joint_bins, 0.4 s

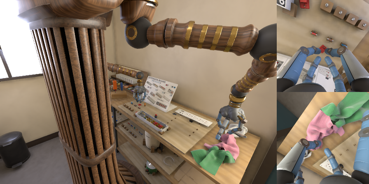R joints 82 89 -128 93 86 -52 -64, 502 -648 131, 0 0 -100, 22 97 0, 23, tips 0 -21 179, 146 0 158, 0 21 179, -142 0 161. L joints 46 59 -110 97 56 -77 26, 600 154 66, 0 1 -100, -82 57 0, 26, tips 0 23 179, 23 0 179, 0 -22 179, -23 0 179. Torso joints 509. Camera -393 -626 677, 72 58 -37, 63 -78 0

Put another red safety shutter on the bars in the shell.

128 128 128 128 128 128 128 29 128 128 128 128 128 128 128 128 128 128 128 128 128 127 127 126 127 130 126 34 128 128 128 128 128 128 128 128 128 128 128 128 128
